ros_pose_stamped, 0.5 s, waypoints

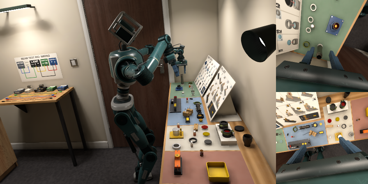R 355 -308 362, 28 -4 -96, -14 -99 0, 110. L 517 436 138, -1 -1 -100, -100 8 1, 50. Base. Camera 155 -1592 723, -4 94 -34, 99 0 -14
right_pose: {position: {x: 0.3548, y: -0.3081, z: 0.3623}, orientation: {x: 0.987, y: -0.068, z: 0.142, w: 0.011}}
right_gripper: {position: 0.1100}
left_pose: {position: {x: 0.5170, y: 0.4363, z: 0.1378}, orientation: {x: 0.678, y: -0.735, z: 0.001, w: 0.006}}
left_gripper: {position: 0.0496}
base: {forward: 0.0000, left: 0.0000, turn_left: 0.000}

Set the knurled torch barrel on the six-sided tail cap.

right_pose: {position: {x: 0.3548, y: -0.3082, z: 0.3624}, orientation: {x: 0.987, y: -0.068, z: 0.142, w: 0.011}}
left_pose: {position: {x: 0.5234, y: 0.4455, z: 0.1328}, orientation: {x: 0.718, y: -0.696, z: -0.003, w: 0.002}}
base: {forward: 0.0001, left: 0.0001, turn_left: 0.000}
